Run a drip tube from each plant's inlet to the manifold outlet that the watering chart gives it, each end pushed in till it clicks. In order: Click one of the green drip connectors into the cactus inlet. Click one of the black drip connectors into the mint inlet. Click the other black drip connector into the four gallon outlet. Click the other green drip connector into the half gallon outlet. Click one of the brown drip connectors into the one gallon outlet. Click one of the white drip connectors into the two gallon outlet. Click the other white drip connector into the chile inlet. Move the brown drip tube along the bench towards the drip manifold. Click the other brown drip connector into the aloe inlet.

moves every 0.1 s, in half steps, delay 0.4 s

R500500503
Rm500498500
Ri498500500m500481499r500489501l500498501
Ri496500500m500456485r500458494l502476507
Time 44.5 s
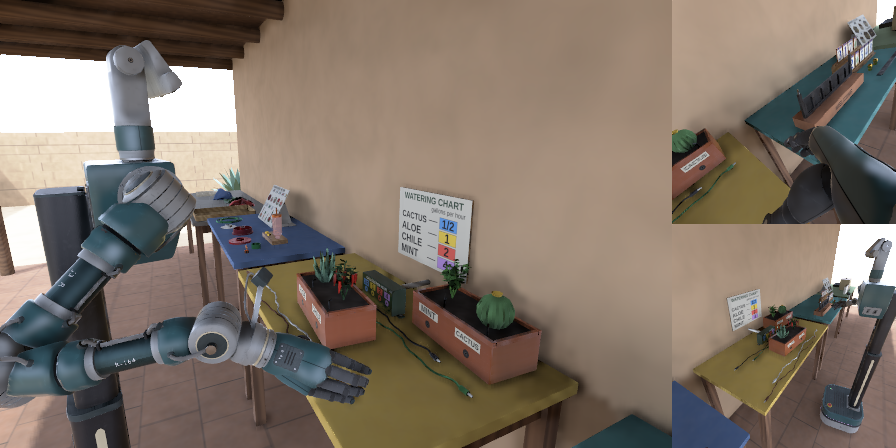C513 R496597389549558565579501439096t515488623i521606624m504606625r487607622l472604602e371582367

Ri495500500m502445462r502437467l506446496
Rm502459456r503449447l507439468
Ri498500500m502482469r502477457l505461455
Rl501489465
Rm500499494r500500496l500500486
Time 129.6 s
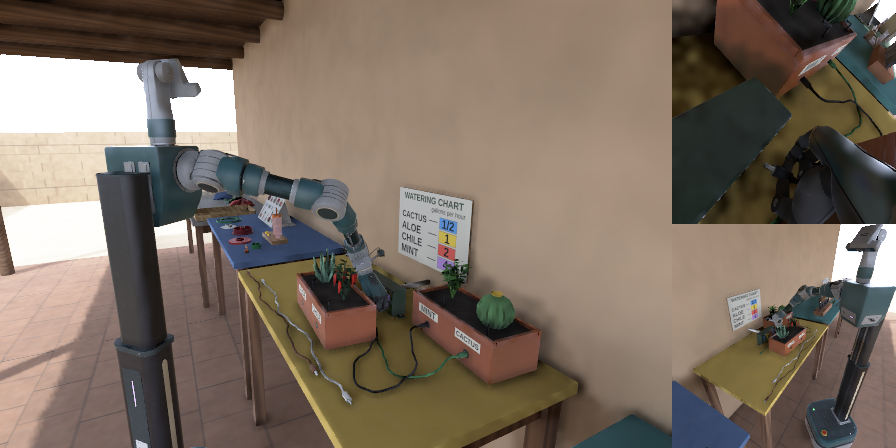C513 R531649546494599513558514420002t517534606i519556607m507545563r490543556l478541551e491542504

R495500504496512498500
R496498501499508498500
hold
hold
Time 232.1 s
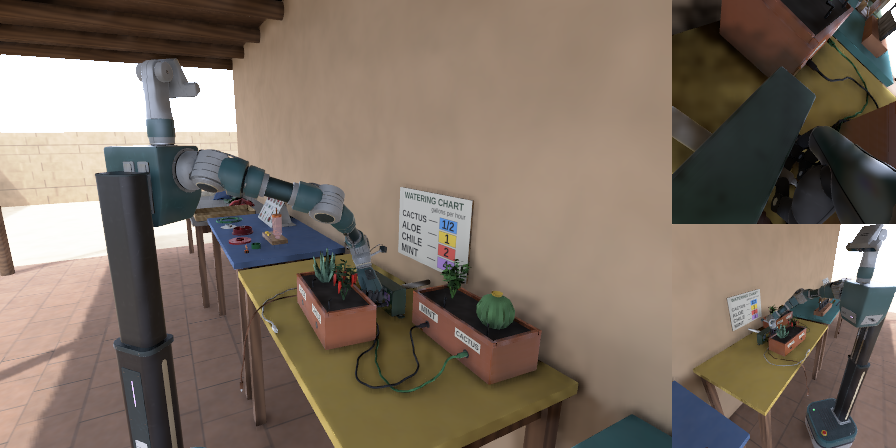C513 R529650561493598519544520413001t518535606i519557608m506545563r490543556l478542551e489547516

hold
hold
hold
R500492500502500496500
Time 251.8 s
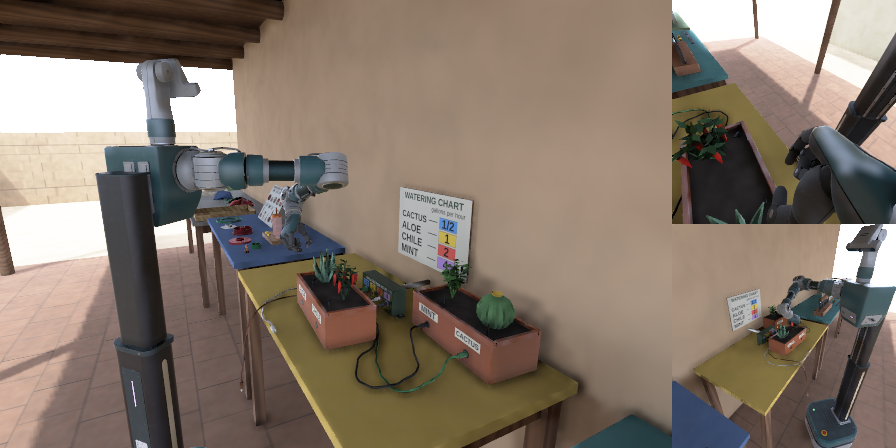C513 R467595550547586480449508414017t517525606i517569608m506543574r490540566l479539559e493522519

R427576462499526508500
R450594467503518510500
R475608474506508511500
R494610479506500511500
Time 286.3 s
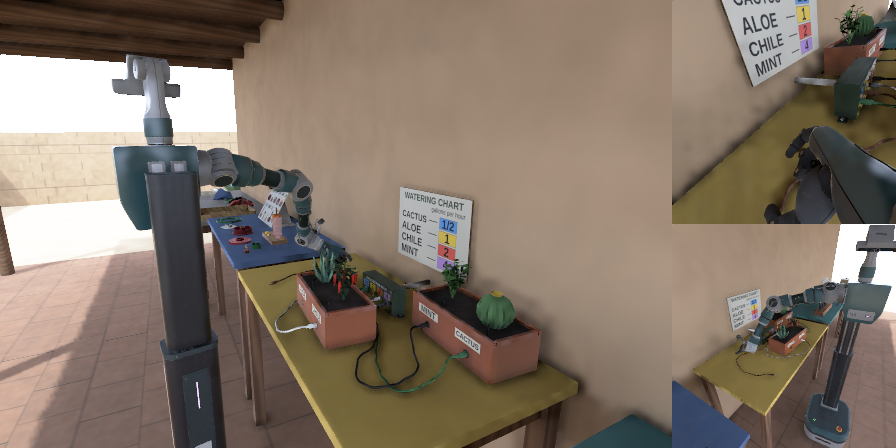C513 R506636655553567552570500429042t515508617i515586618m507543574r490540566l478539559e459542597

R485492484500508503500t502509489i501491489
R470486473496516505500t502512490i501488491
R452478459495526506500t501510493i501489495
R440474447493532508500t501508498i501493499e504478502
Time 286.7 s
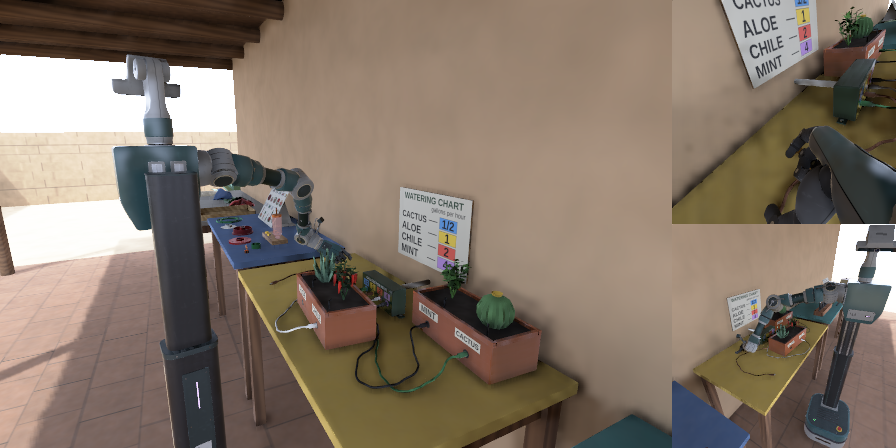C513 R506635655553567552570500429042t515508617i515586618m507543574r490540566l478539559e459541596

R435472444494536509500t500502498i501495498
R434472442494538509500t500498500i500498500
R434472442494538509500t500500499
R436474441496538511500t500502500
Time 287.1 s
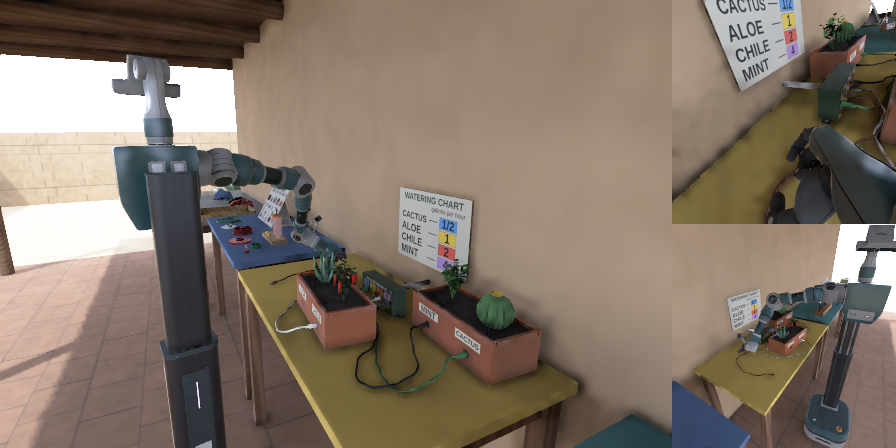C513 R500633650556569545562500422024t516520607i516573608m507543574r490540566l478539559e461538596

R436476445496538511500i501497499
R440478450497540510500t500508498i501492496m500500497r500500497l501500498
R445480456497540510500t500501500i500501500m500500501r500501500l501500500
R447486462497540510500m500500501r500500501
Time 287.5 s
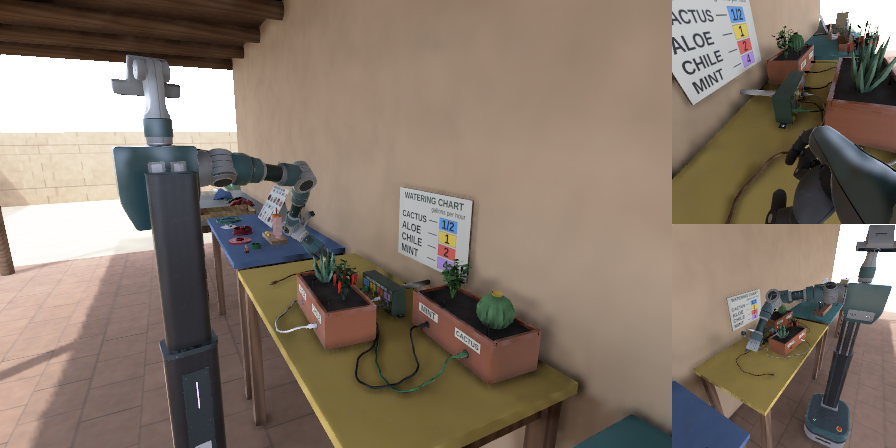C513 R487627637561574527540500408020t517521606i517569608m507543574r490540566l478539559e463534595

R453490470499540508500l500500501
R458494477500540507500
R462498483500538507500
R464502489500538507500
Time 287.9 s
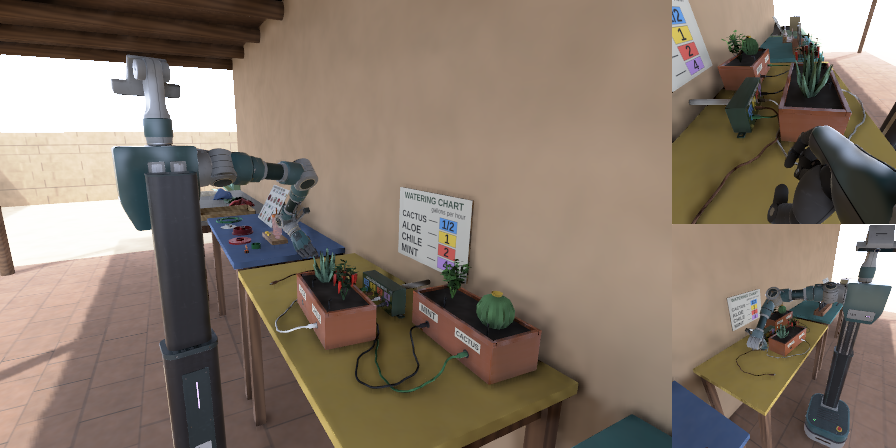C513 R475623627561579509514500401012t517527605i518564606m507543572r490540564l479539558e464532594

R469506496502540506500
R474510502501540504500
R478512507501538504500
R479514508501538504500
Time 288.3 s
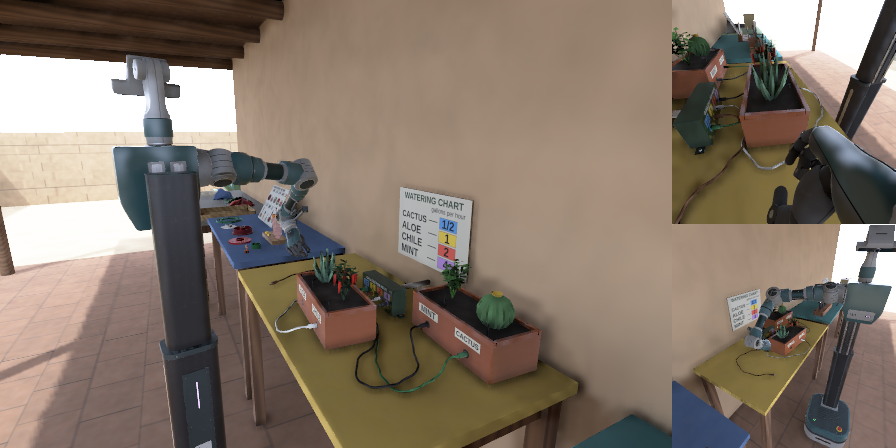C513 R466622621556582493486500401017t517525606i517569608m507543574r490540566l479539559e464532594

R480514510502538503500
R480514507502538503500
R479512508504538505500
R480514507504538505500
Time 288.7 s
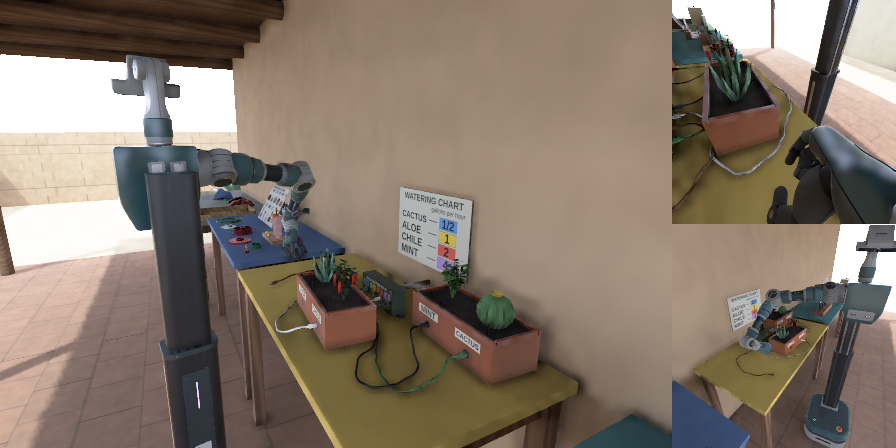C513 R460624621549584478459500409017t517525606i517569608m507543574r490540566l479539559e461534596

R480514510504538502500
R480514507504538502500
R479514508504538502500
R480514507502538503500
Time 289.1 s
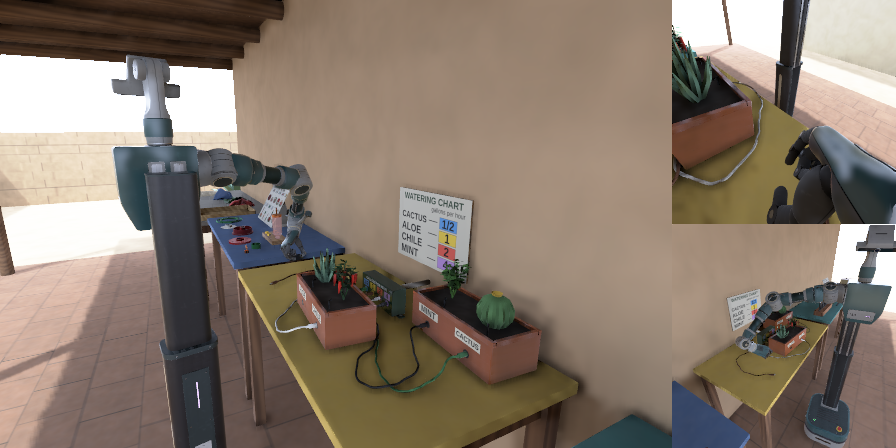C513 R455628623539586467436500423017t517525606i517569608m507543574r490540566l479539559e459538598

R480514507504538502500
R482512506504540502500
R482512506504540502500
R480514507504538502500e501504494
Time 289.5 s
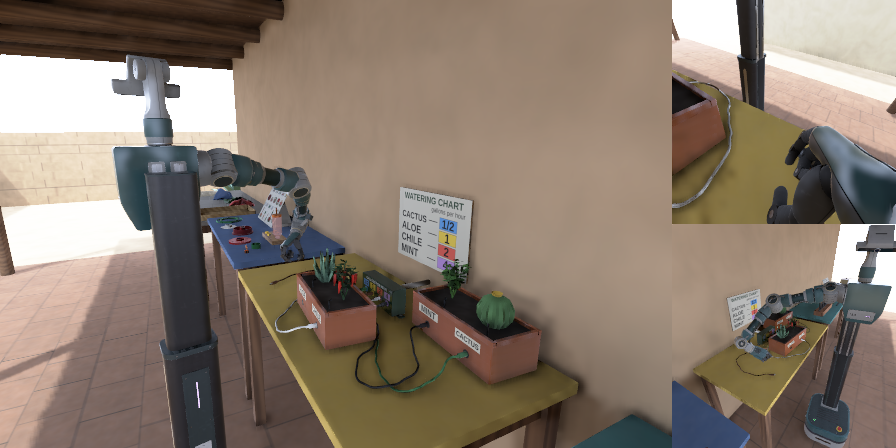C513 R451631625528587459417500444017t517525606i517569608m507543574r490540566l479539559e458541598

R479514506506538501500e506500495
R478512507506538501500
R481512504504538502500
R481514504504538502500
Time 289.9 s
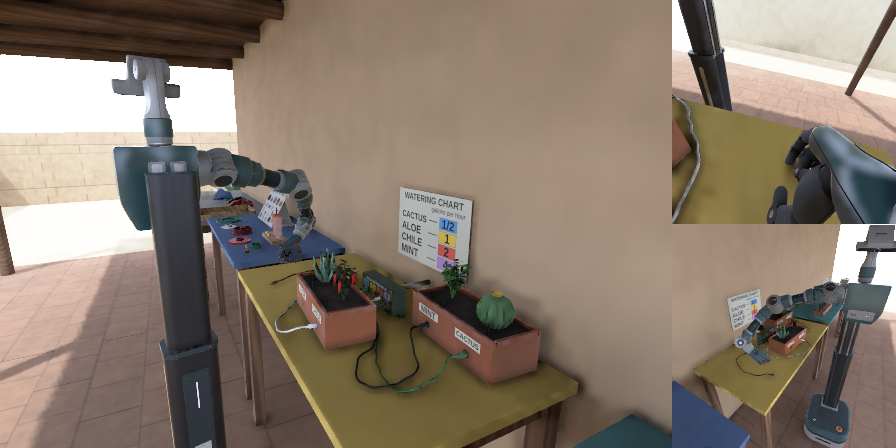C513 R446634627514588455405500469017t517525606i517569608m507543574r490540566l479539559e458542597

R479514506506540501500
R478514504504538499500
R481512504504538499500
R482510503504534499500
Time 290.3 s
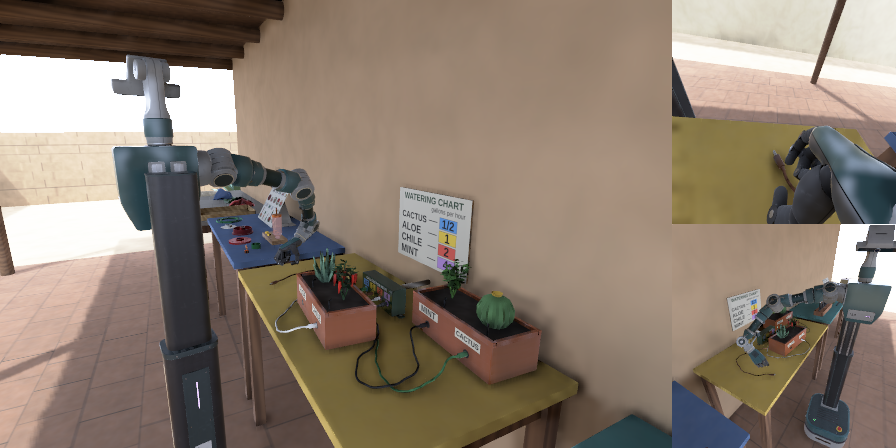C513 R442638629502589455400500496017t517525606i517569608m507543574r490540566l479539559e461541595

R487508502503526500500
R490504500503518500500
R493502498
hold
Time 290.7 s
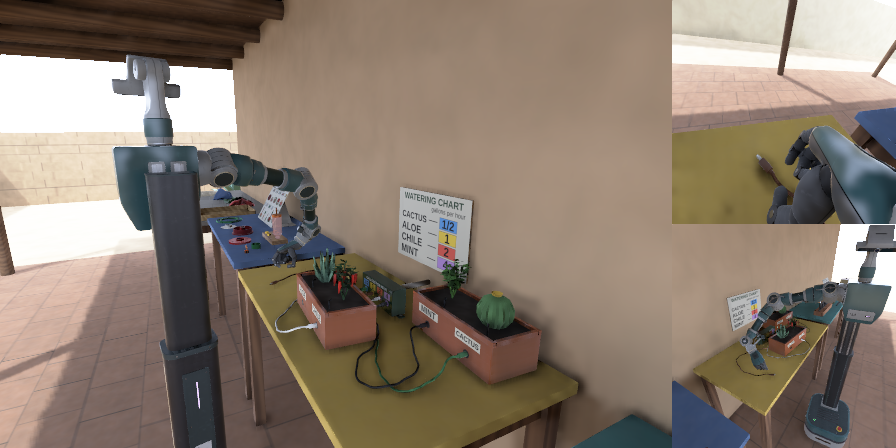C513 R437641631490591459403500523017t517525606i517569608m507543574r490540566l479539559e464540592

R500498497500500500500
R500498497
R496500495
R486514485500502500500
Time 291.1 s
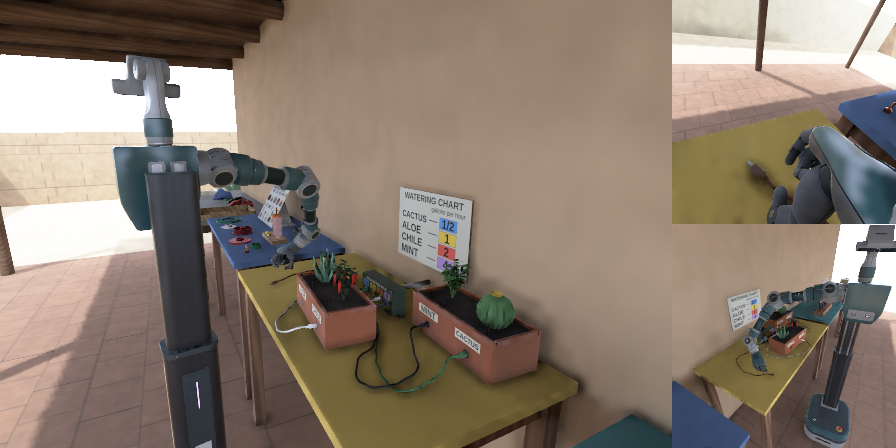C513 R435643632485591462407500537017t517525606i517569608m507543574r490540566l479539559e466538590

R477528472
R471538464500502500500
R470540467500502500500
R479538476
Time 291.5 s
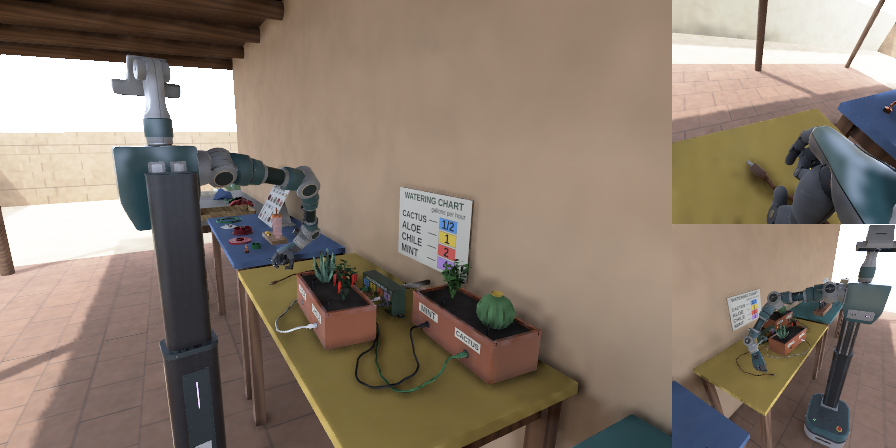C513 R435643632485591462407500537017t517525606i517569608m507543574r490540566l479539559e466539590

R490534487502502499500
R496528495
R498524497
R498514497
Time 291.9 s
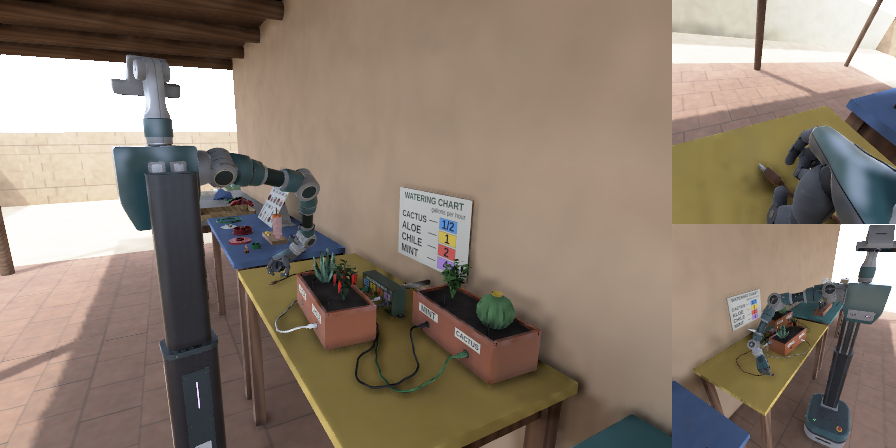C513 R430650626484591462408500538017t517525606i517569608m507543574r490540566l479539559e465542590

hold
R500500497
Rt500500501
Rt500502501i500497500
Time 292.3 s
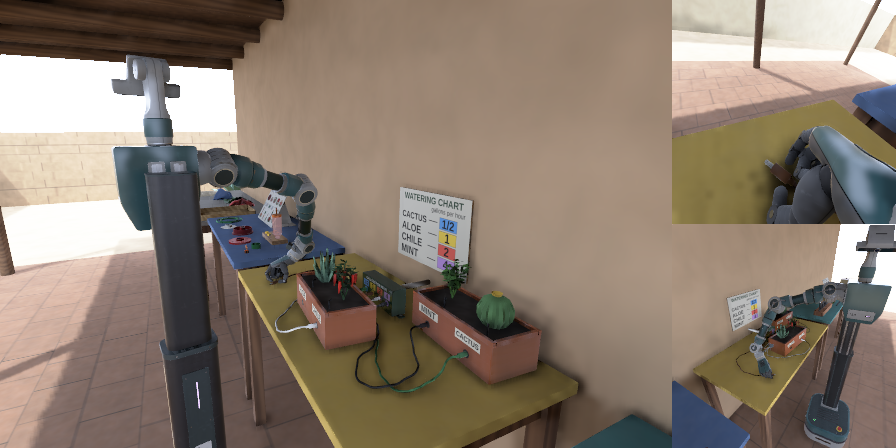C513 R428657625484591463408500539017t517525606i517569608m507543574r490540566l479539559e463546591

Rt500504501i500495500
Rt500504500
Ri501495500
Rt500503500i501495500
Ri501495500
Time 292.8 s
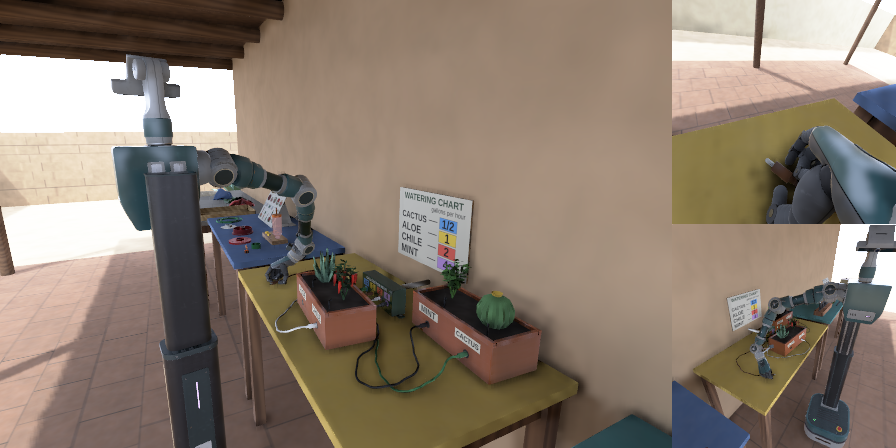C513 R428657625484591463408500539015t517526606i517568608m507543574r490540566l479539559e463547591

Rt499503500i500495500
Rt499503500i500495500
Rt499504500i500495500
Rt500502499i500498498
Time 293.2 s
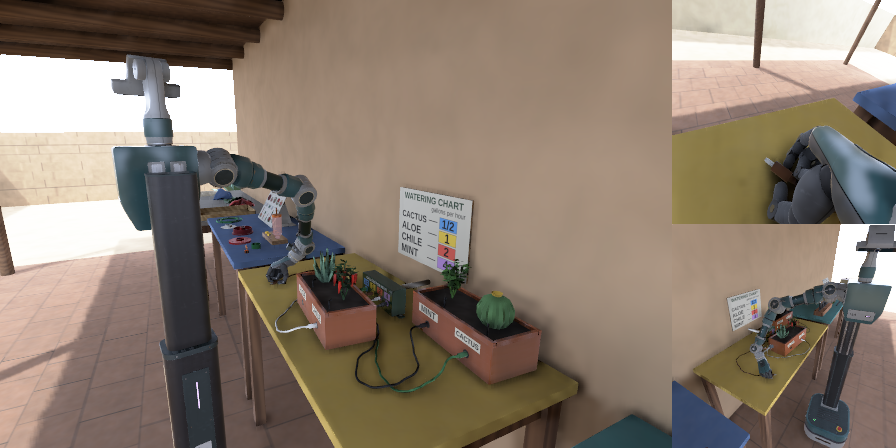C513 R429657625484591463408500539008t518529606i518561608m507543574r490540566l479539559e463547591

Rt501508496i502492495m500500497r500500498l500500498
Rt502514492i503487491r500500497
Rt502513494m500500497l501500497
Rt501507497i502492496m500500497r500500497
